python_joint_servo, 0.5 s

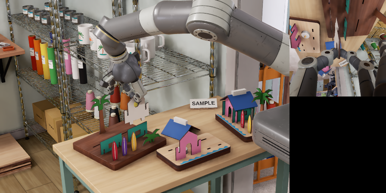R joints -83 57 -65 86 4 79 -13, 556 329 215, 19 -37 -91, 97 21 12, 0, tips 0 -10 175, 30 103 173, 0 11 178, -30 95 176. Torso joints 822. Camera -804 1005 837, 82 -43 -38, -48 -88 -4
arm.servo_j([-1.451, 0.986, -1.129, 1.497, 0.078, 1.373, -0.220])
arm.gripper.move(0.000)
arm.move_thumb(0.000, -0.010, 0.175)
arm.move_index(0.030, 0.103, 0.173)
arm.move_middle(0.000, 0.011, 0.178)
arm.move_ring(-0.030, 0.095, 0.176)
torso.move(0.822)

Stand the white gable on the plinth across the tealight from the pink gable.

arm.servo_j([-1.584, 0.947, -1.161, 1.872, 0.217, 1.124, -0.159])
arm.move_thumb(0.000, 0.013, 0.162)
arm.move_index(0.030, 0.099, 0.174)
arm.move_middle(0.000, -0.027, 0.154)
arm.move_ring(-0.030, 0.094, 0.176)
